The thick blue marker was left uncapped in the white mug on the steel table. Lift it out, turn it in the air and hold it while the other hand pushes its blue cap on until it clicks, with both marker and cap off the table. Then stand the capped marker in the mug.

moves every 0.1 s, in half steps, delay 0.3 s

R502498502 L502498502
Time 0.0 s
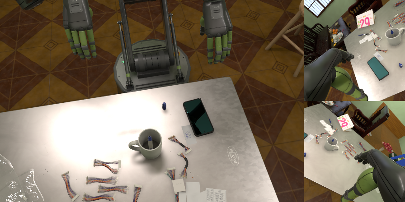C560 R447654392500600500515500401096t515488623i521606624m504606625r487607622l472604602e389650444 L537664392501600500483500599096t515512623i521394624m504394625r487393622l472396602e584651460

hold
Ri501500500r500489501l500498501
Ri502500500m501500500r500458494l502476507
Ri502500500m502500500r502437467l506446496
Rm502500500r503450448l507439468
Rl505462455
Rl501489465
Rl500500486
Rr500501495l501500495
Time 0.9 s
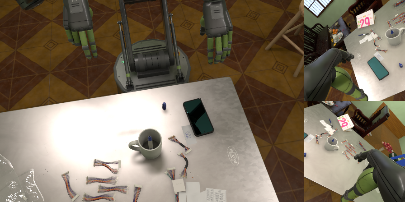C560 R447654392500600500515500401096t515488623i523606624m506606625r490540580l478541586e389650444 L537664392501600500483500599096t515512623i521394624m504394625r487393622l472396602e584651460

Rl501501496
Rl500501497 Li501500500r500511501l500502501
Rr500500499l500501499 Li502500500m501500500r500542494l502524507
Li502500500m502500500r502563467l506554496
Lr503550448l507561468
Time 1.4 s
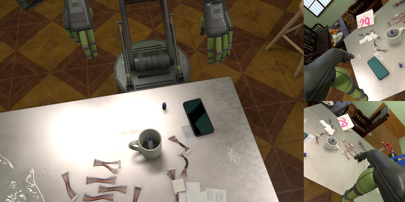C560 R447654392500600500515500401096t515488623i523606624m506606625r490540567l479539560e389650444 L537664392501600500483500599096t515512623i521394624m504394625r487393622l472396602e584651460

Ll505538455
Ll501511465
Ll500500486
Rt500501500i500499500m500499500 Lr500500495l501500495
R504500498t500512501i500485501m500488500 Ll501499497
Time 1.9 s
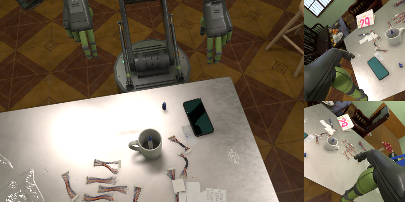C560 R447654392500600500515500401096t515488623i523606624m506606625r490540566l479539560e389650444 L537664392501600500483500599096t515512623i523394624m506394625r490460572l479463570e584651460

R509504493 Ll500499497
R518512482498500500500t500514501i501487500m500488500 Ll500499499
R525520471496500500500t500511500i501489500m500488500
R537532458496500500500t500512500i500488500m500488500
R548540447496498500500t500512500i500488500m500488500
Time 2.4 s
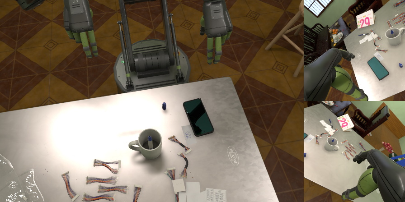C560 R448655390500600500515500401080t515499624i523591625m506595625r490540566l479539560e391651443 L537664392501600500483500599096t515512623i523394624m506394625r490460566l479461560e584651460

R555544440494498499500t500511500i500489500m500488500
R557548436494500497500t500510500i500495500m500489500
R557548434494500497500t500503500i500496500m500495500
R558548432492500499500t500503500m500497500
R558548432492500499500t500499500i500499500
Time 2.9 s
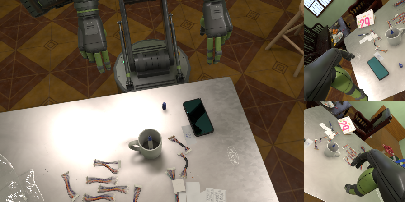C560 R458664377500600497516497401047t515515625i524575625m506579625r490540566l479539560e398654439 L537664392501600500483500599096t515512623i523394624m506394625r490460566l479461560e584651460

R558550432492498497500t501511498i499495499m500494498r500500498l500500499
R558548432492498497500t500501500i500499500m500499500r500499500l500500499
R558548432492500499500t501511498i500495499m500495499r500500499l500500499
R557548436492500499500t499497501i500502501m500502501r500500501l500500501
R553548441
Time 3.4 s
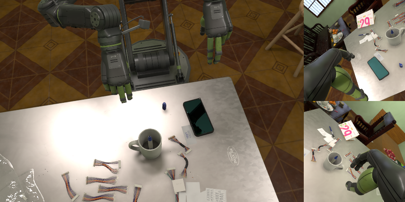C560 R475679356502600491517491402030t516524624i523569625m506569624r490540565l479539559e418659431 L538664392501600500483500599096t515512623i523394624m506394625r490460566l479461560e584651460

R544548450494500497500
R533548459494500497500t500498500i500501500
R521542474
R512532485
R505522494
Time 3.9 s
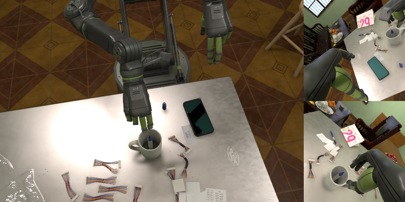C560 R488693339502599487518487402034t515522625i523571626m506571625r490540566l479539560e438663430 L538664392501600500483500599096t515512623i523394624m506394625r490460566l479461560e584651460

R500514500
R498506502498500500500
hold
hold
hold
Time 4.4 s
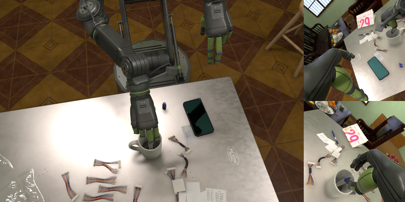C560 R490701336502599486518486403034t515522624i523571626m506571625r490540566l479539560e443665430 L538664392501600500483500599096t515512623i523394624m506394625r490460566l479461560e584651460

hold
hold
R497496506
R497494508
R497496506
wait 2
R494508501t500505500i500495500m500495500
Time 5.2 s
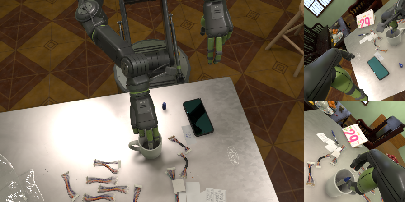C560 R490701336502599486518485403034t515522624i523571626m506571625r490540566l479539560e442665430 L538664392501600500483500599096t515512623i523394624m506394625r490460566l479461560e584651460

R490518499t500504499i500497499m500498499r500500499l500500499
R490530499t500504500i500496500m500496500r499500500
R494534501t500503500i500498500m500499500r500500499
R496530504t500501500i500499500r500500501
R498520504t500503499i500498499m500498499r500500499
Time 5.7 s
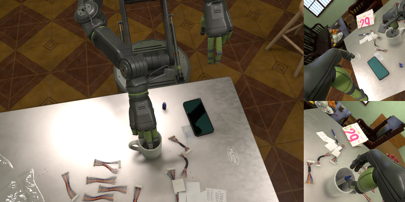C560 R489704336502599486518485403027t515526624i523567625m506568625r490540566l478539559e441667430 L538664392501600500483500599096t515512623i523394624m506394625r490460566l479461560e584651460

R498510504t500499500i501500500m500499500r500500501l500500501
Rt500499500i500501500
Rt500499501
Rt500503500i500496500m500496500
R500498502t500504500i500496500m500495500r500500499l501500500
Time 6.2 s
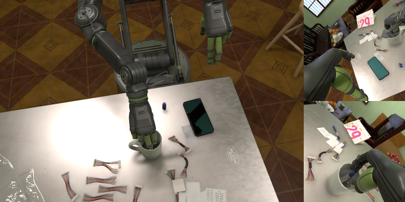C560 R488710336502599486518486403024t515527624i524566625m506566625r490540567l478539560e440670430 L538664392501600500483500599096t515512623i523394624m506394625r490460566l479461560e584651460

Rt500505500i500496500m500495500
Ri500496500m500495500
Rt500503500i500496500m500495500
Rt500504500i500496500m500495500
Ri500495500m500495500
Rt500504500i500495500m500495500
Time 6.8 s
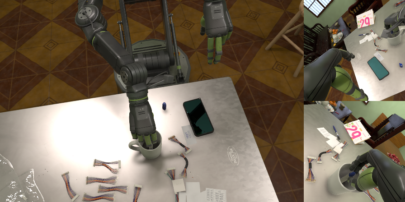C560 R489710336502599486518485403013t515533624i524561625m506559625r490540566l479539560e440670430 L538664392501600500483500599096t515512623i523394624m506394625r490460566l479461560e584651460

Rt499504500i500495500m500495500
Rt499499500i500495500m500500499
Rt500504499i499499500m500498499
Rt501509497i499498498m500496497r500500498l500500498
Rt501511497i499498498m500495498r500500497
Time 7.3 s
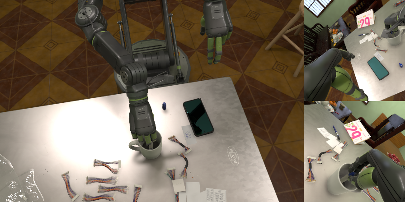C560 R489710336502599486518485403004t515535625i524555626m506554626r490540566l479539560e440670430 L538664392501600500483500599096t515512623i523394624m506394625r490460566l479461560e584651460

Rt501507498m500496499r500500497l501500497
Rt500506498m500497499r500500497
Rr500500497l501500497
Rr500500497
R498496504 Lt500495501i500507501m500506500
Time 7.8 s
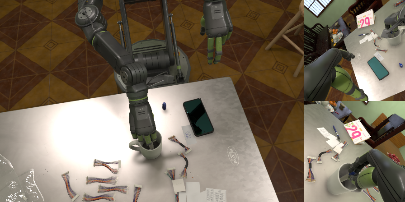C560 R489710336502599486518485403002t516537624i524555625m506553625r490540563l479539557e440670430 L538664392501600500483500599096t515512623i523394624m506394625r490460566l479461560e584651460

R498490504r500501498l500501498 L502498502500500504500t500488501i500515501m500512500
R498478504 L506500505497500506500t500487501i501514501m500512500
R499450506 L512504505497500512500t500487500i501511500m500512500
R499426510r499501499l500501499 L515506506496500518500t500488500i500511500m500512500
R499408512500500498500 L521510506495500526500t500487500i500511500m500512500
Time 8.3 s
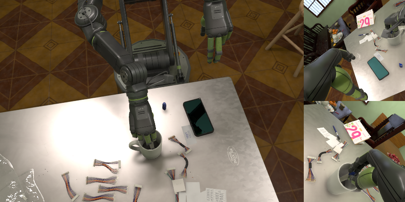C560 R488709336502599486518485403002t516537624i524555625m506553625r490540559l479540554e440669430 L538664392499600500483500599085t515504624i523406626m506403625r490460566l479461560e585652461

R500404514500500496500 L526512505495500530500t500487500i500511500m500512500
R504420521503500486500e490476501 L528514505495500532500t500489500i500511500m500512500
R509446527507500477500 L527514507495500532500t500492500i500506500m500505500
R509466531507500469500t499507498r500501499 L527516507495500532500t500498500i500504500m500505500
R512478534508498465500 L528514505493500531500t500498500
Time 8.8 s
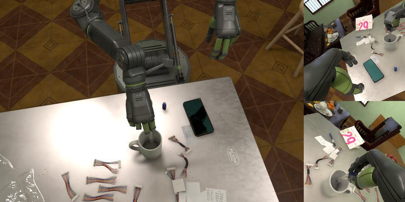C560 R489688338505599486517485403002t516537624i524555625m506553625r490541558l478541553e438659430 L543667392478598496483500599047t515484624i524423626m506421625r490460566l479461560e595661467

R514486536508500463500 L528514505493500531500t500493499i499505499m500505499r500500499l500500499
R518488538510500461500 L528516505495500532500t500498500i500500499m500501500r500499500
R520494540510498461500 L527516507495500532500i500499500
R522500543508498461500 L527516507495500532500
R521504547508500463500 L528516505493500531500
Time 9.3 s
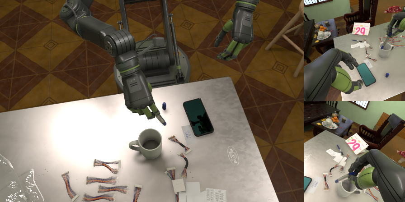C560 R494680346535593491513486402002t516537624i524555625m506553625r490542558l478541552e426665430 L550671393450586492483500599031t515476624i523431625m506429625r490460566l479461560e604673477

R523504547510500463500 L528516505493500531500e518530540
R523506547510500461500 L528518505495500532500
R525506547508498461500 L528516505495500532500
R523506545508498461500 L526518505495500532500
R525506545510500463500t499506498e490560521 L526518505493500531500
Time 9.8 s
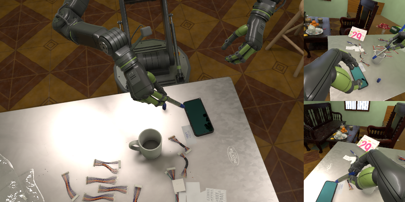C560 R503681358566575498509489401002t516537624i524555625m506553625r490542557l478541552e416678433 L557676394427567488484500599034t515477624i524429625m506429625r490459566l479461559e609682488

R525508547510500463500 L524518505493500531500
R527508547508498461500 L523518507495500532500
R525508545508500461500 L514516503495500532500
R525506547508500463500 L504514502495500532500
R527508547508498463500 L492510499495500532500
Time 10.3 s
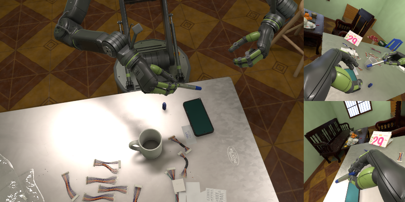C560 R511682370588547503506494400002t516537624i524555625m506553625r490542557l478541552e413694439 L563680395410542485484500599034t515477624i524429625m506429625r490459566l479461559e610692496

R527508545508498461500 L482508498493500529500
R527508545508500463500 L474506497495500526500
R526506543508500465500 L474502497496500522500
R518504534507500473500 L478500498497500514500
R510502521504500482500 L486500500499500508500
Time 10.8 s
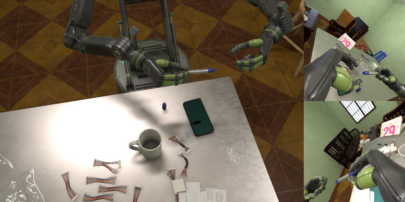C560 R519683381599516505506498400002t516537624i524555625m506553625r490542557l478541552e415708446 L563683395403516484484500599034t515477624i524429625m506429625r490459566l479461559e606701498

R505500511501500490500 L492498501500500504500
hold
R498498502
hold
hold
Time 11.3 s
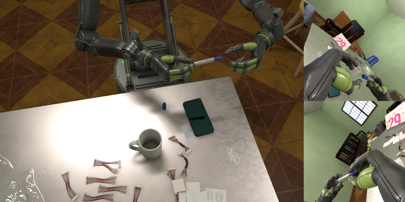C560 R524684389600494505505501400002t516537624i524555625m506553625r490542557l478541552e422719454 L558683394401503484484500599034t515477624i524429625m506429625r490459566l479461559e602706498

hold
L496496502
R498498500 L496494504
hold
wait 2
L488494503500500496500
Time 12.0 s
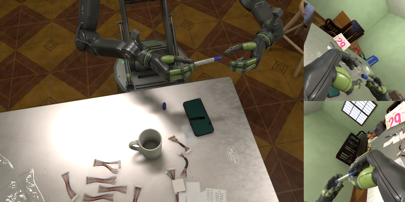C560 R524684388600494505505501400002t516537624i524555625m506553625r490542557l478541552e422719454 L558682394401504484484500599034t515477624i524429625m506429625r490459566l479461559e602706498

L475490503501500490500
R496498502 L456488499501498488500
L440490496501498490500e507480489
L428498492501500494500
L427504488t500496500i500504500m500504500
L431506489t500496499i500502499m500502499r500500499
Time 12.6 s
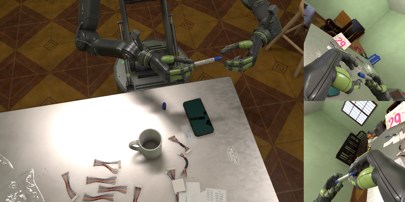C560 R524684388600494505505501400002t516537624i524555625m506553625r490542557l478541552e422719454 L551682394402510483483500599034t515477624i524429625m506428625r490459566l479461559e604703497

L445504490t500497500i500503500m500503500r500501500
L462500494t500497500i500502500m500502500
L478500498t500500501l500500501
L490500501t500496499m500502499r500500499l501500500
Lt500501500m501500500r500499500l500500501
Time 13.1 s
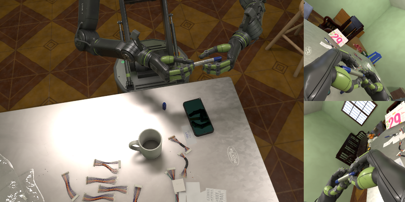C560 R524684388600494505505501400002t516537624i524555625m506553625r490542557l478541552e422719454 L535683391402511483483501599027t515474624i524432625m506431625r490460566l479461559e600703491

hold
Lt500497500i500504500m500504500
Lt500496500m500504500
Lt500496500i500505500m500505500
Lt500497500i500505500m500504500
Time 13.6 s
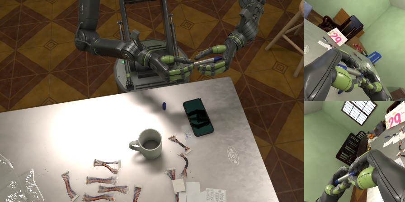C560 R524684388600494505505501400002t516537624i524555625m506553625r490542557l478541552e422719454 L533683391402511483483501599024t515472624i524434625m507434625r490459566l479461560e600703491

Lt500497500i500505500m500504500
Lt500496500i500505500m500504500
Li500505500m500504500
Lt499496500i500505500m500502500
Lt500498499i500501499l500500499
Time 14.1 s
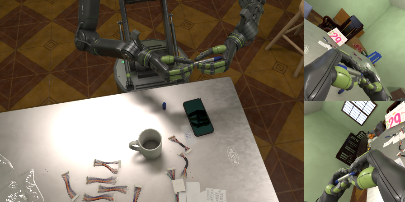C560 R524684388600494505505501400002t516537624i524555625m506553625r490542557l478541552e422719454 L533683391402512483483501599011t516466624i524442625m506441625r490459566l479461560e600703491

Lt501493497i499502498m500503498r500500498l500500498
Lt501488496i499504498m499505497r500500497l501500497
Lt501488496i499505498m499506497
Lr500500497l501499497
Lr500500497
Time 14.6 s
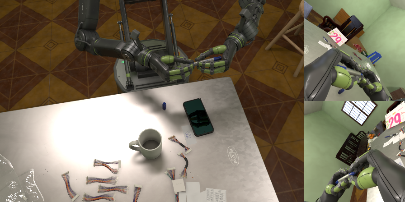C560 R524684388600494505506501400002t516537624i524555625m506553625r490542557l478541552e422719454 L533683391402512483483501599007t516465624i524444625m506442625r490459565l479461558e600703491

Ll500500498
Lt501490497r500500497l500500498
hold
Rt499505499i500498500m500498499 Lr499500497l500499498
Rt500502500i500499500m500499500
Rt500499500i500501500m500501500
Rt500497500i500503500m500503500 Lr500499498l500499498
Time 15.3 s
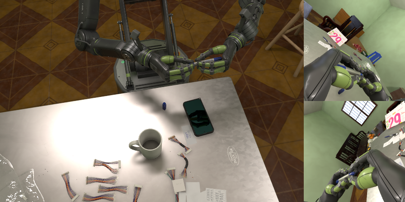C560 R524684388600494505505501400002t516537624i524555625m506553625r490542557l478541552e422719454 L533683391402512483483501599006t515464624i524444625m506442625r491460559l479460554e600703491

Rt500495500i500505500m500505500
Rt499492500i500509500m500512500r500499504l500498502
Rt499496500i500507500l501498503 Lm500506497r500498499
Rm500506500l501498503
Ri500501500m500501500r500500502l501499503
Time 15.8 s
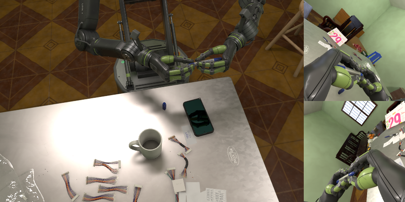C560 R524684388600494505505501400011t516533625i524559626m506557625r490542558l478541553e422719454 L533683391402512483483501599006t516464624i524444625m506442625r490459556l478459551e600703491

Rm500499500r500500502l500500502
Rt500495500i500505500m500504500r500500502l500500502
R488500501t500493500i500507500m500506500r500500502l500500502
R476500497m500506500r500500502
R460504494500500502500r500500502
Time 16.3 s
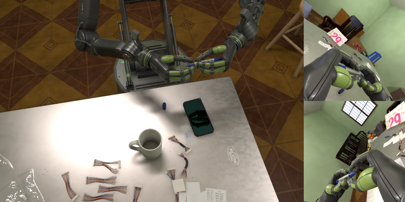C560 R524684388600494505505501400022t515529625i524566626m506566625r490541563l479539557e422719454 L533683391402512483483501599006t516464624i524444625m506442625r490457556l478458551e600703491

R449506490500500504500l500500501
R455506491497498512500
R467506492496496522500
R481508494495496532500
R488508495492496535500
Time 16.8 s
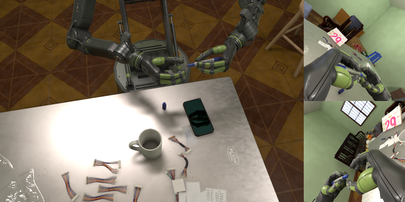C560 R514686386600498506506501400034t515523625i524572626m506571625r490541566l478539559e410715453 L533683391402512483483501599006t516464624i524444625m506442625r490457556l478458551e600703491

R490508495492496537500
R491510493492496537500 Lt499490497
R491510493492496537500
R490508495494496538500
R490508495494498538500
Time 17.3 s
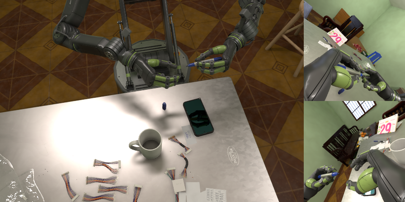C560 R510690384595530508510498400034t515523625i524572626m506571625r490541566l478539559e404702447 L533683391402512483483501599006t516464624i524444625m506442625r490457556l478458551e600703491

R492510495492496535500
R492510495492496535500
R492510495492496537500
R492510495492496537500
R495510493494496538500
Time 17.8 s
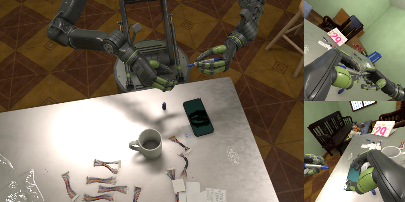C560 R508694383581558509513496401034t515523625i524572626m506571625r490541566l478539559e404694442 L533683391402512483483501599006t515464624i524444625m506442625r490457556l478458551e600703491

R494510495494496536500
R494510495492496535500
R494512495492496537500
R494512495492498537500e534478486
R494516495492498537500e534480488
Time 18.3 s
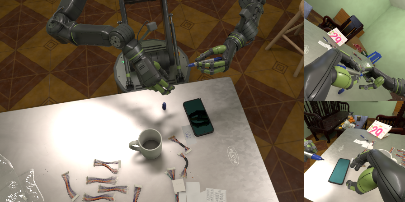C560 R505698381556582508518497402034t515523625i524572626m506571625r490541566l478539559e408684437 L533683391402512483483501599006t515464624i524444625m506442625r490457556l478458551e600703491

R496522496492496535500
R498538498492496535500
R500554500494496536500
R502562502494496534500
R504560502493498527500
